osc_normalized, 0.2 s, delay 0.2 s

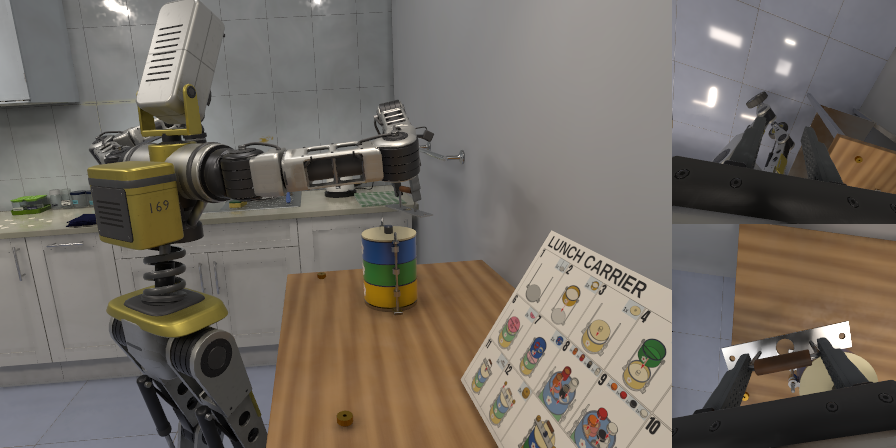R 485 -340 252, 17 -9 -98, -48 -88 0, 76. L 310 280 279, 1 0 -100, 72 -70 0, 43. Base. Camera -593 -941 481, 77 60 -24, 60 -80 -6

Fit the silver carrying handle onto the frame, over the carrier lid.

[-0.004, -0.008, -0.002, 0.000, 0.000, 0.000, -0.20, 0.004, -0.004, -0.001, 0.000, 0.000, 0.000, 0.22, 0.000, 0.000, -0.110]
